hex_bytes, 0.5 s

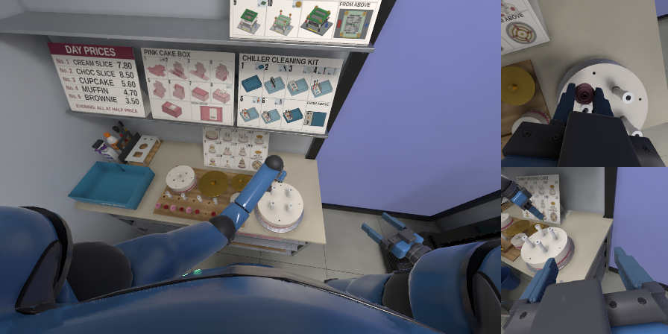R 483 649 198, -36 41 84, 92 -1 40, 94. L 136 753 460, 19 94 28, 83 0 -56, 31. Base. Camera 940, 0 82 58, 100 0 0

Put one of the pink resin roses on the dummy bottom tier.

80080080080080080000087091FAFA8367F6780FCB800800800
